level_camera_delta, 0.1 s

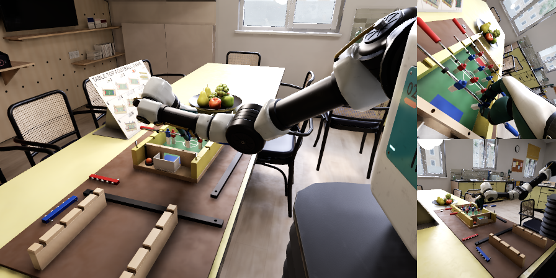R -73 415 866, 27 96 -4, 36 -6 93, 6, tips 15 36 124, 24 57 125, 7 57 125, -10 42 56, -22 42 51. Base. Camera 1286, 0 45 90, 100 0 0

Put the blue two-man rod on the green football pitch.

R500518500501500500494t501514495i498493498m499493497r500500501l501499501
